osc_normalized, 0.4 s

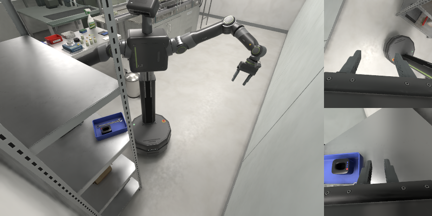R 535 -473 1072, 62 25 -74, 28 -96 -8, 26. L 419 570 1194, 13 -31 -94, -38 -89 24, 71. Camera 1185 -112 1810, -69 15 -71, 18 98 3

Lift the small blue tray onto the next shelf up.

[0.002, 0.000, 0.008, 0.000, 0.000, 0.000, 0.54, 0.001, -0.004, -0.055, 0.000, 0.000, 0.000, -0.29]
